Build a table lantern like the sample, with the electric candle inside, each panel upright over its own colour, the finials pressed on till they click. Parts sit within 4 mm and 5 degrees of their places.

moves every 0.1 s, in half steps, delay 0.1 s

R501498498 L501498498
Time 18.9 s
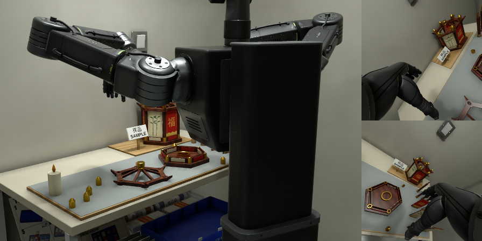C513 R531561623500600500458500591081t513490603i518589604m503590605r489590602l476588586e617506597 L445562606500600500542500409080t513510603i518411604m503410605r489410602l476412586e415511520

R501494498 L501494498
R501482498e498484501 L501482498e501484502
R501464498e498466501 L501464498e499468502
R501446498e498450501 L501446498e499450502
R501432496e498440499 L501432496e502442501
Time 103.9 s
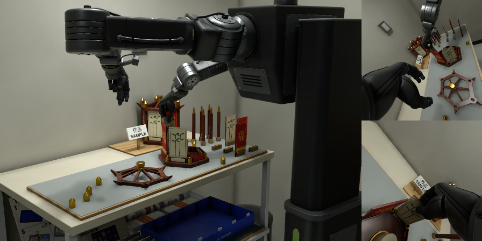C513 R486590641504600508421498562000t513537603i518549604m503548602r492534555l482533550e574521635 L452559573500600500491500400043t512489604i520433605m506433605r492466555l482467550e450506475

R509502506494500509500
R514504510489500510500
R518508511489500511500
R517510513489500511500
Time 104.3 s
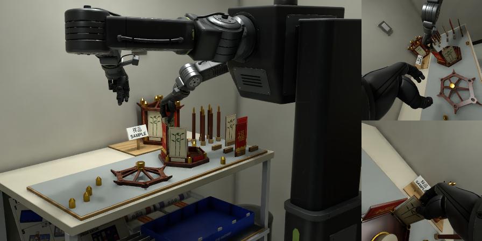C513 R487591642499600503421497562000t513537603i518549604m503548602r492534555l482533550e577523636 L452559573500600500491501400043t512489604i520433605m506433605r492466555l482467550e450506475

R514514510
R511516507495500505500
R505516503
R504512501
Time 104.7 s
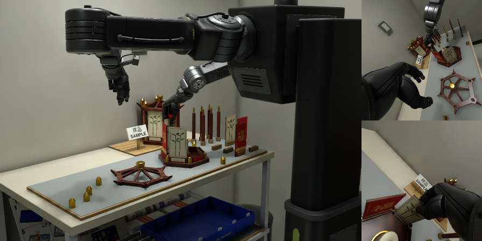C513 R488593643496600500421497562000t513537603i518549604m503548602r492534555l482533550e580525637 L452559573500600500491501400043t512489604i520433605m506433605r492466555l482467550e450506475

R504506501
hold
hold
hold
hold
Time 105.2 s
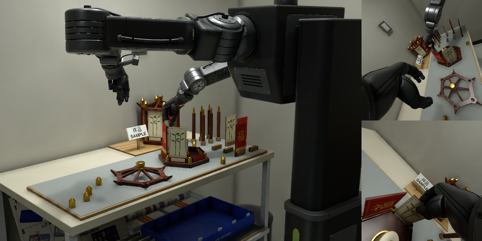C513 R488594643496600499421497562000t514537603i518549604m503548602r492534555l482533550e580525637 L452559572500600500491501400043t512489604i520433605m506433605r492466555l482467550e450506475

hold
Rt498495501i500502500m500503500
Rt499496500i499502500
Ri499503500m501503500
Rt500497500m501503500
Rt499494501i500502500m500503501
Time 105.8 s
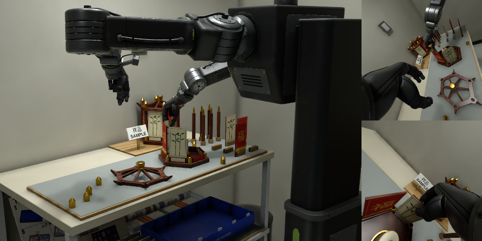C513 R488594644496600499422497562008t513532603i517552604m504552602r492534555l482533550e580525637 L452559573500600500491500400043t512489604i520433605m506433605r492466555l482467550e450506475

Rt498493501i501504501m500505502
Rt498493501i501504501
hold
Rm500501501
